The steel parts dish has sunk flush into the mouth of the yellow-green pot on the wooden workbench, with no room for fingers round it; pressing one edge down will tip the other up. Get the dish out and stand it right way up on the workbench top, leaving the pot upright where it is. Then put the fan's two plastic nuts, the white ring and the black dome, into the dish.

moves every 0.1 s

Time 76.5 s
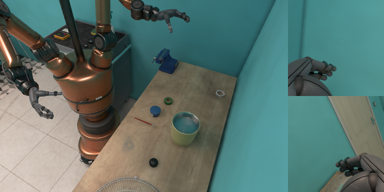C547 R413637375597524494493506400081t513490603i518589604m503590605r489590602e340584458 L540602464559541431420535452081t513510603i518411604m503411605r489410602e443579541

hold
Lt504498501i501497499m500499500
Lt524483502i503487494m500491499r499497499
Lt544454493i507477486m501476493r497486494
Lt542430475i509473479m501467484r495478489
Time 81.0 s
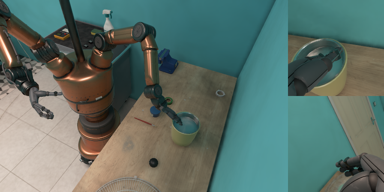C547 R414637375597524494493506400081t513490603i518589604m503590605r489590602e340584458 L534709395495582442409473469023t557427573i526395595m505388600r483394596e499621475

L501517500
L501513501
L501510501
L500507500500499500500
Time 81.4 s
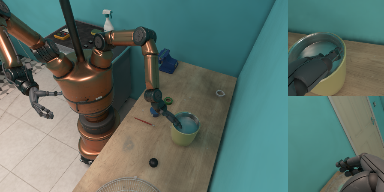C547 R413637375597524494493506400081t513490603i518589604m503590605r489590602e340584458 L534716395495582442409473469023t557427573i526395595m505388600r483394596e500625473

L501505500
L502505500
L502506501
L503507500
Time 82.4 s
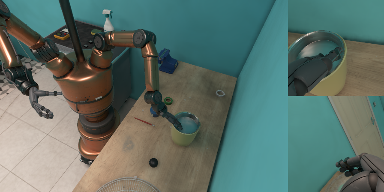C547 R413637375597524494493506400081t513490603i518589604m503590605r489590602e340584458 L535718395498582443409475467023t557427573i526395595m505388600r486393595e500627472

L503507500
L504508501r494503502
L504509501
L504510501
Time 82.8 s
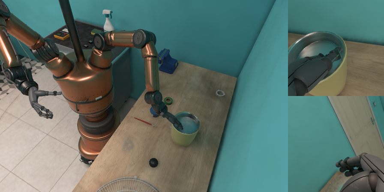C547 R413637375597524494493506400081t513490603i518589604m503590605r489590602e340584458 L536718395498582443409476467023t557427573i526395595m505388600r484395596e500627472

Lr494502501
R503500499 L503510500498501503500
hold
Lr494501500
L503511501r494501500
L504512501
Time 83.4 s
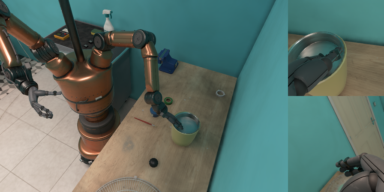C547 R413637375597524494493506400081t513490603i518589604m503590605r489590602e340584458 L536718395499583444409476467023t557427573i526395595m505388600r484395596e500627471

L505514501
L506515501r493501500
L506515501r493500500
hold
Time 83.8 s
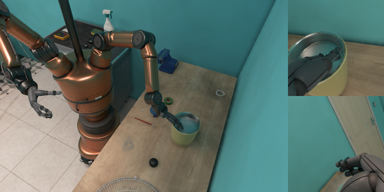C547 R412636375597524494493506400081t513490603i518589604m503590605r489590602e339584458 L536718395500583444408477467023t557427573i526395595m505388600r484396597e500628471

Lr493499499
hold
Lr493498498
L506516501
L507517501r492498498
L508518501r492498498
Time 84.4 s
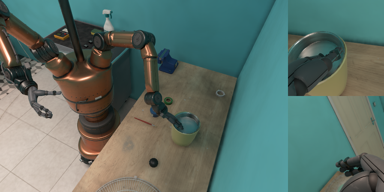C547 R412636375597524494493506400081t513490603i518589604m503590605r489590602e340584458 L537718395500583444408477467023t557427573i526395595m505388600r484395596e500628471

L508517501r492498498
L504512501m497502502r498500500
Lm493503503r505500501
L502510501m492504503r506501501
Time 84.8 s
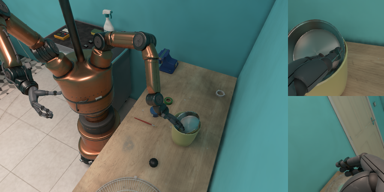C547 R413636375597524494493506400081t513490603i518589604m503590605r489590602e340584458 L538720395499582443408477467024t557427573i526395595m512385598r478394595e501630471

Lm490504503
Lm489505504
L501509501m489505504
L499507501m488506504
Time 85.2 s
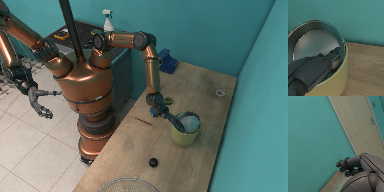C547 R413637375597524494493506400081t513490603i518589604m503590605r489590602e339584458 L538720394500582443408477468024t557427573i526395595m511386599r483395596e501630471

L498505501m488506503
L499505501m488506503
L499505501
L498505502m489505503
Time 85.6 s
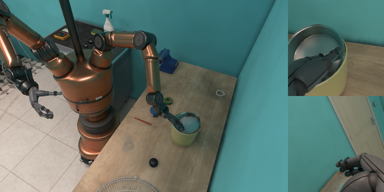C547 R413637375597524494493506400081t513490603i518589604m503590605r489590602e340584458 L538719394499582443408476468023t557427573i526395595m506388600r483395596e501629471

L498505502
L499504501m491504502
L499504501
L499501501m497501500
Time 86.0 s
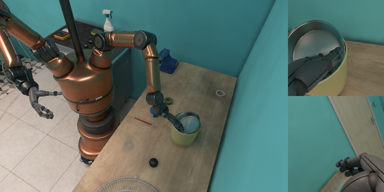C547 R413637375597524494493506400081t513490603i518589604m503590605r489590602e340584458 L537720395497582443409474468021t557427573i526395595m498392602r483395595e501628472

L498500501m499499500
Lm500498499
L499500501m502497499
L499499501m502497498
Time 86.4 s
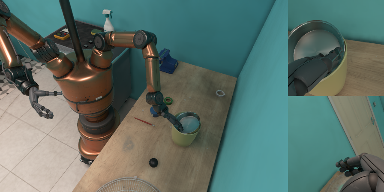C547 R413637375597524494493506400081t513490603i518589604m503590605r489590602e339584458 L536719395496582442409473468021t557427573i526395595m498391602r483395595e501628472

Lm503497498
L500498500m503497498
L499498500m503497498
L499498500
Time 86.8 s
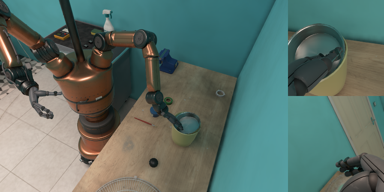C547 R413637375597524494493506400081t513490603i518589604m503590605r489590602e340584458 L536719395496582442409473468023t557427573i526395595m502388600r483395595e501627472

L500492500m503499499
L501482500m502500500
L501472500
L502465500
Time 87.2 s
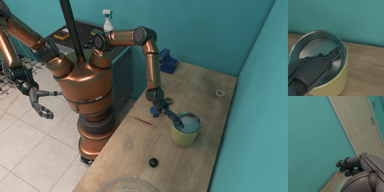C547 R414637375597524494493506400081t513490603i518589604m503590605r489590602e340584458 L537712395496581442409473468023t557427573i526395595m504387599r483395595e500623475

L508465503504503499500
L518470508509507497500
L524478511512510496500
L526488513513511495500
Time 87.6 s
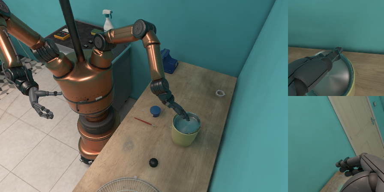C547 R413637375597524494493506400081t513490603i518589604m503590605r489590602e340584458 L543699398494587452406479474023t557427573i526395595m504387599r483395595e500618479

L526493512514512495500
L526494512514512496500
L526495512514512496500
L526496510514512495500
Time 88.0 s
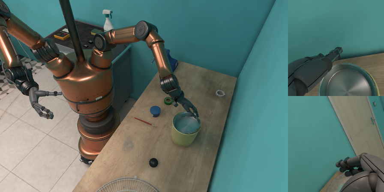C547 R413637375597524494493506400081t513490603i518589604m503590605r489590602e340584458 L554697404494596472401490488023t557427573i526395595m504387599r483395595e502621480

L526499507513512495500
L526501504513512495500
L525504502513511495500
L522506499512509496500
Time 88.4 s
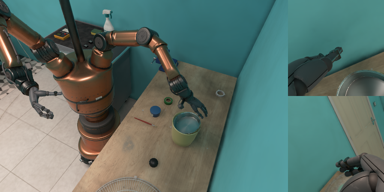C547 R413637375597524494493506400081t513490603i518589604m503590605r489590602e340584458 L566697407498600493400498504023t557427573i526395595m504387599r483395595e504629476

L515505498508506497500
L506503499503503498500
L501500500
hold
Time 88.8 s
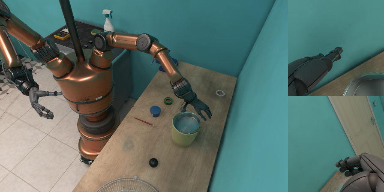C547 R413637375597524494493506400081t513490603i518589604m503590605r489590602e340584458 L570699406500600500400500509023t557427573i526395595m504387599r483395595e504634473

L500499500500500500500
Lt502503502i499501501m500501501
Lt506518512i497505504m500505503r501501501
Lt496545526i494510507m500512504r503505503
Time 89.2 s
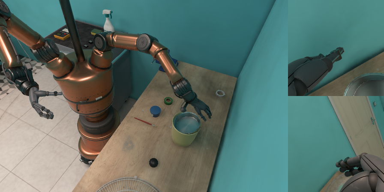C547 R414637375597524494493506400081t513490603i518589604m503590605r489590602e340584458 L570699406500600500400500509026t560431576i525396596m504389601r483395596e504634473

Lt469568530i493509506m499515505r505511505
Lt453565519i494512506m499515503r505512505
Lt463543506m499511502r504510504
Lt477522497m500507500
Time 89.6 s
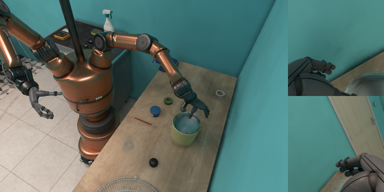C547 R413637375597524494493506400081t513490603i518589604m503590605r489590602e340584458 L570699406500600500400500509081t523502606i518409603m503407605r488407601e504634473

Lt490509498
Lt494501499i500503501m500504500r500503500
L501501500r500503500
L502503500500501500500i500503501m500501500r500501500
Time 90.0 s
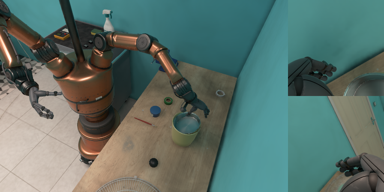C547 R413637375597524494493506400081t513490603i518589604m503590605r489590602e340584458 L570699406500600500400500509081t512509603i517413605m503412605r489412602e504634473

L503505499500502500500t500496501i500503501m500501500r500503500
L503505499t500489503i500507502m500503500r500505500
L503505499500501501500t500496501i500504500m500505500
L503505499500502501500m500505500r500504500
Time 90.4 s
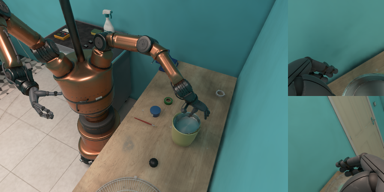C547 R413637375597524494493506400081t513490603i518589604m503590605r489590602e340584458 L571701406499600500401499512072t513501606i517419606m503415605r489416602e505637472

L503505499t500501499i500501499m500505500r500504500
L503505499500501500500m500501500r500504500
L503504499500502500500t500493501i500504501m500502500r500504500
L503505499t500497500i500504500m500505500r500504500
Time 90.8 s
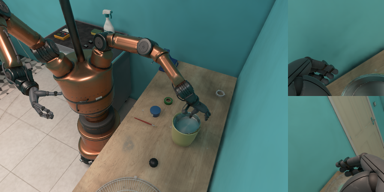C547 R413637375597524494493506400081t513490603i518589604m503590605r489590602e340584458 L572703405499600500401499514069t513501605i517420606m503418605r489421602e505640472

L503505498500501500500r500504500
L503505498500502500500t500499499m500505500r500504500
L502505499i500503500m500505500r500504500
L503505499500501500500t500497500i500504500m500505500r500504500
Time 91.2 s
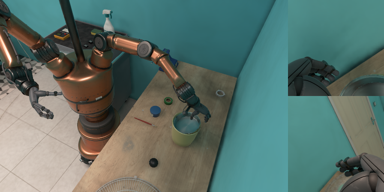C547 R413637375597524494493506400081t513490603i518589604m503590605r489590602e340584458 L574706405499600500401499516061t513498605i517424606m503425605r490426602e505643471

L503504499500502500500t500496500m500505500r500504500
L503505499t500496500i500503500m500505500r500504500
L503505499500501500500t500497500i500504500m500505500r500505500
L503505499500501501500t500495500i500504500m500505500r500505500
